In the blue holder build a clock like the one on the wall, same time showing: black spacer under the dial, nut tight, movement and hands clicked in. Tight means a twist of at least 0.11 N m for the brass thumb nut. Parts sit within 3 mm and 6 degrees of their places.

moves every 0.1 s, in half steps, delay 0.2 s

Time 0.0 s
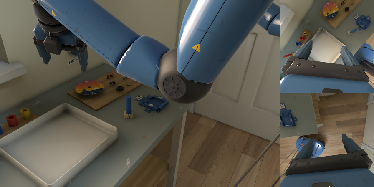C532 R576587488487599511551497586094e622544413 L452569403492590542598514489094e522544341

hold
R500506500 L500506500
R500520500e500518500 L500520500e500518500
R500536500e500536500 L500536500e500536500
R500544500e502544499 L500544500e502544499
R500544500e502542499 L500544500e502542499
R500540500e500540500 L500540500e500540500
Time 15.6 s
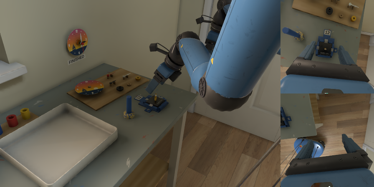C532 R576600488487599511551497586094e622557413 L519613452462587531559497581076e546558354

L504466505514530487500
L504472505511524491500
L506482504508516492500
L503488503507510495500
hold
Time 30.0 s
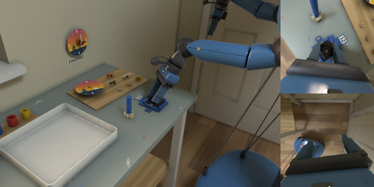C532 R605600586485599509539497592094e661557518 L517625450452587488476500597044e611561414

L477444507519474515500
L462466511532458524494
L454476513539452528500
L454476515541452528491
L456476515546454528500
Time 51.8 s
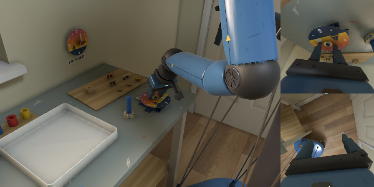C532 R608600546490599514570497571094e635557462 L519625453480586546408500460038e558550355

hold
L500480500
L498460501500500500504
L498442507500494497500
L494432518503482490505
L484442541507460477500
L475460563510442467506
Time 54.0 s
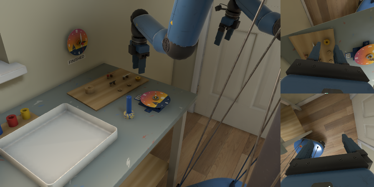C532 R608600546490599514570497571094e635557462 L502620496499600501551501414044e533558420

hold
hold
L500500500
hold
hold
hold
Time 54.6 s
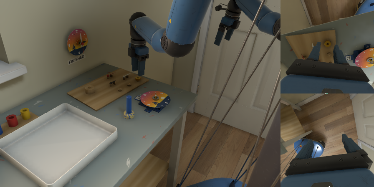C532 R608600546490599514570497571094e635557462 L502622497500600500553500415044e532558423

L502510499500496500496
L500522497498492501493
L500528497498492501500
L502526499500494500500
L500520500
L500514500
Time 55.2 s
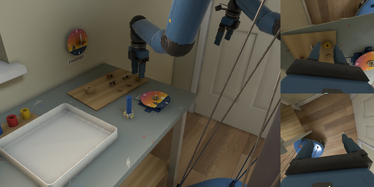C532 R608600546490599514570497571094e635557462 L502627496500600499557499418040e531557423

hold
hold
L500500500
hold
L500500500500500500483
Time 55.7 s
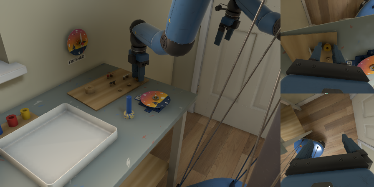C532 R608600546490599514570497571094e635557462 L502630496500600500558500419037e531557423

hold
hold
hold
hold
hold
hold
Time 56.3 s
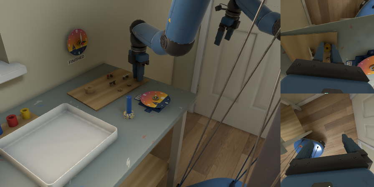C532 R608600546490599514570497571094e635557462 L502630497500600500558500419023e531557424

hold
L500480497
L502460493500496500500
L509444475500484500500
L517436454500470500500
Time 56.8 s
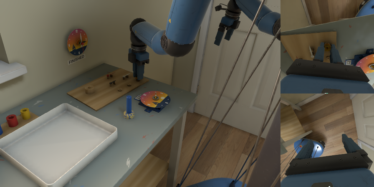C532 R608600546490599514570497571094e635557462 L502627496500600500558500419023e532557423

L525432432500456500500
L531432417500446500500
L535446406499438498500
L539466398499432498500
L541498397499432498500
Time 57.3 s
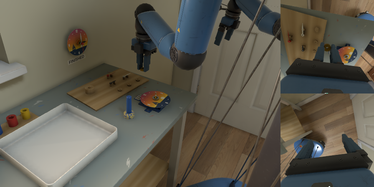C532 R608600546490599514570497571094e635557462 L509610480500600501584500446023e537561408

L539524401497434500500
L533536413498442501500
L525536432500454500500
L516532459499472498500
L508528481499488498500
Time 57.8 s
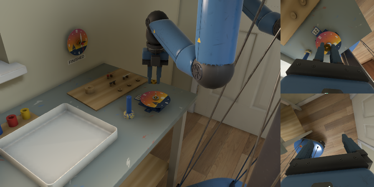C532 R608600546490599514570497571094e635557462 L519613453500600500600500506023e549560379

L502518496500496500500
hold
L500500500
hold
hold
hold
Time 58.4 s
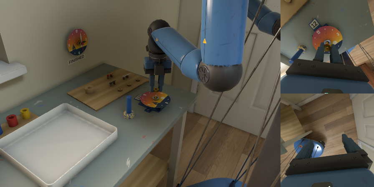C532 R608600546490599514570497571094e635557462 L520618450501600500599499512023e550559376

hold
L500500500
L501504502
L501508502
L500510500
L502510499
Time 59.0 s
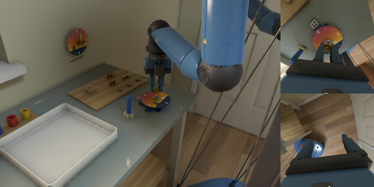C532 R608600546490599514570497571094e635557462 L520618450501600500599499512023e550559376

L502508499
L500508500
L500510500
L500510500
L500508500
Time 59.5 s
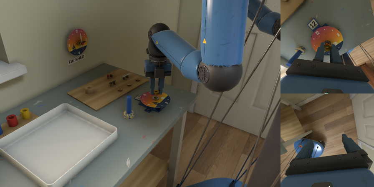C532 R608600546490599514570497571094e635557462 L520621450501600500599499512023e550559376

L500506500
L500506500
hold
L500502500
L500502500
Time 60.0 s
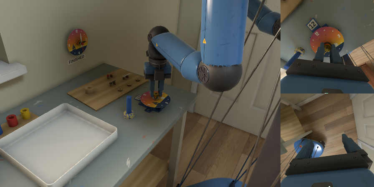C532 R608600546490599514570497571094e635557462 L520623450501600500599499512023e550559377

L500504500
hold
L500502500
L500502500
hold
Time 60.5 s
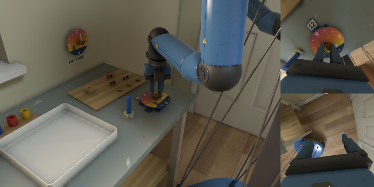C532 R608600546490599514570497571094e635557462 L520624450501600500599499512023e550559377

hold
hold
L500502500500546500500
L500502500500592500500
L500502500500608500500
L500502500500608500500
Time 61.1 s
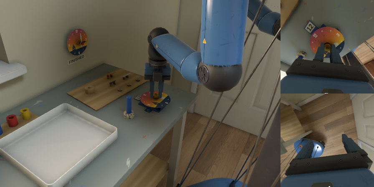C532 R608600546490599514570497571094e635557462 L520624450501600500599499488023e550559377

L500502500502610499500
L500502500502610499500
L498502501500610500500
L498502501501610502500
L498502501503610500500
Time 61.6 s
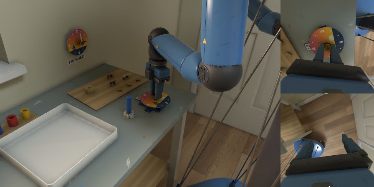C532 R608600546490599514570497571094e635557462 L521624450501600500542500409023e550559377

L498502501502610499500
L498502501500610500500
L498502501500610500500
L500502503502610499500
L500502503502610499500
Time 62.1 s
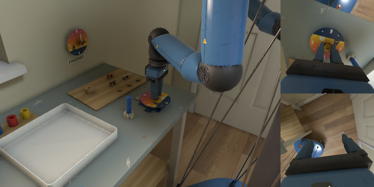C532 R608600546490598514570497571094e635557462 L520624450500600500443500418023e550559376

L500502503502610499500
L500502503503610500500
L500502503503610500500
L500502503500610500500
L500502503500610500500
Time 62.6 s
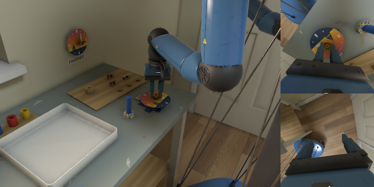C532 R608600546490599514570497571094e635557462 L520624450501600500400501507023e550559376

L500502503502610499500
L501502502502610499500
L501502502502610499500
L501502502502610499500
L501502502502610499500
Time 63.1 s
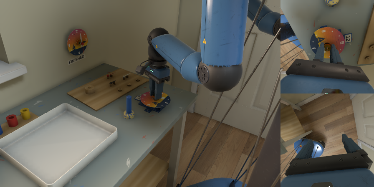C532 R608600546490599514570497571094e635557462 L520624450500600500455501589023e550559377

L501502502502610499500
L501502502502610499500
L501502502502610499500
L501502502500602500510
L501502502500564500500
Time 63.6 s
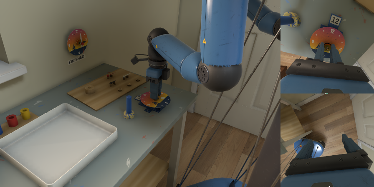C532 R608600546490599514570497571094e635557462 L520624450501600499562500579023e550559377

L500502500502524499500
hold
hold
hold
L502498499500492500500
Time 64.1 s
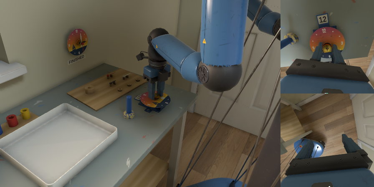C532 R608600546490599514570497571094e635557462 L520625450501600500581500558033e550559377

L502496499500456500500
L500496500500418500500
L500498500500400500500
L500498500498398501500
L500498500498398501500
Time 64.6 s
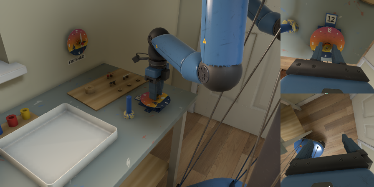C532 R608600546490599514570497571094e635557462 L520624450501600500550500586033e550559377

L500500500500396500500
L500500500500396500500
L500500500500398500500
L500500500500398500500
L502500499500396500500
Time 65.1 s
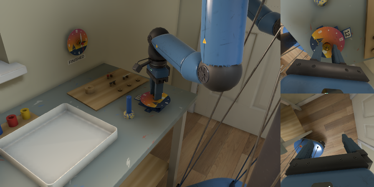C532 R608600546490599514570497571094e635557462 L520624450501600500456500590033e550559377

L500498500500396500500
L500498500499398498500
L500500500499398498500
L500500500498396501500
L500500500498396501500
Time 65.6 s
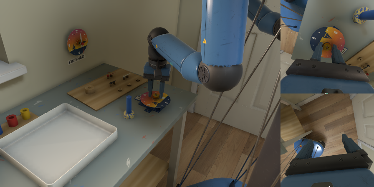C532 R608600546490599514570497571094e635557462 L520624450501600500401501514033e550559377

L500500500500398500500
L500500500500396500500
L500500500500396500500
L500498500500398500500
L500498500500396500500
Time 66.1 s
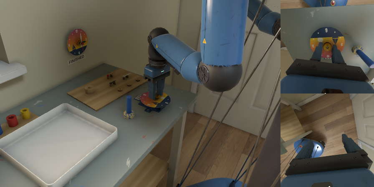C532 R608600546490599514570497571094e635557462 L520624450500600500434500425033e550559377

L500500500500396500500
L500500500500398500500
L502500499500398500500
L502500499500396500500
L500500500500396500500
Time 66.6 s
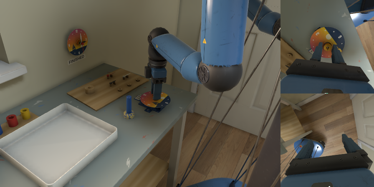C532 R608600546490599514570497571094e635557462 L520624450500600500525500403033e550559377

L500500500500396500500
L500498500500398500500
L500498500500404500487
L500500500500440500500
hold
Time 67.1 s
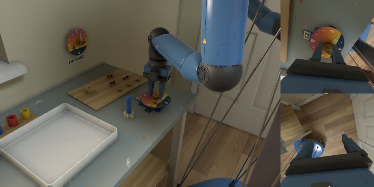C532 R608600546490599514570497571094e635557462 L520624450500600500594500467033e550559376

hold
hold
hold
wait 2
L500500500500542500500
L500500500500586500500
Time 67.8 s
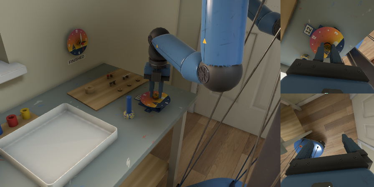C532 R608600546490599514570497571094e635557462 L520624450500600500599500483023e550559376

L500500500500602500500
L500500500500604500500
L500500500500604500500
L498500501500604500500
L498500501500602500500
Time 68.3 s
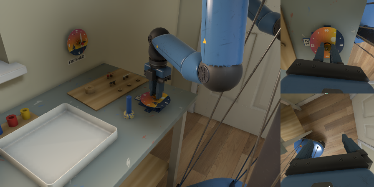C532 R608600546490599514570497571094e635557462 L520624450500600500564500423023e550559376

L498500501500602500500
L498500501502604499500
L498500501502604499500
L498500501500602500500
L500500503501602502500
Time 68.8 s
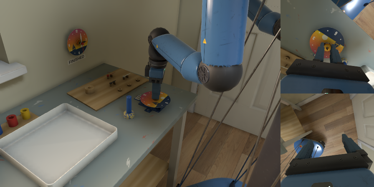C532 R608600546490598514570497571094e635557462 L520624450501600500471500404023e550559377

L500500503503604500500
L500500503502604499500
L500500503500604500500
L500500503502604499500
L500500503502604499500
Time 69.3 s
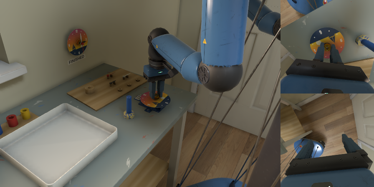C532 R608600546490599514570497571094e635557462 L520624450501600500404501470023e550559377

L500500503502602499500
L500500503502602499500
L500500503502604499500
L501500502503604500500
L501500502503602500500
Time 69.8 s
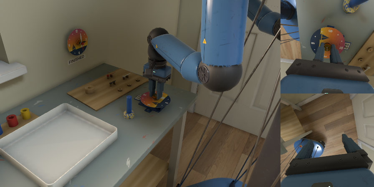C532 R608600546490599514570497571094e635557462 L520624450501600499422501563023e550559377

L501500502500602500500
L501500502500604500500
L501500502502604499500
L501500502502604499500
L501500502502604499500
